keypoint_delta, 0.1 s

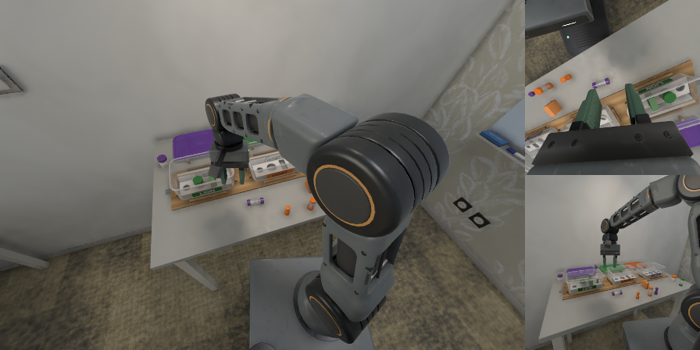R -83 442 335, 0 97 -25, -100 0 -1, 40. Base. Head -2 52. Camera 642, 0 79 61, 100 0 0

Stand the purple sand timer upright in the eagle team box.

R508510499490501499491501520 B500500500 E499500
